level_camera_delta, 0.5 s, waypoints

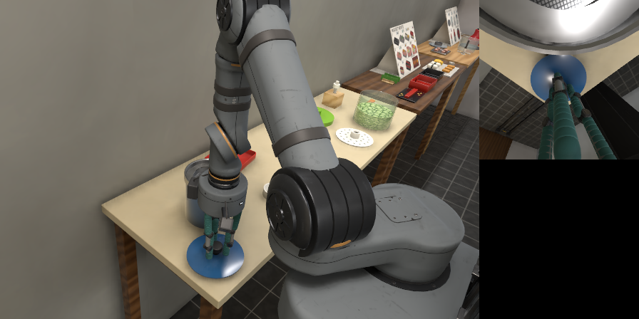R 12 629 583, 0 100 1, 64 0 77, 31. Base. Camera 1462, 6 54 84, 99 -11 0

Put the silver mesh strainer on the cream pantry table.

R500428502500500500519
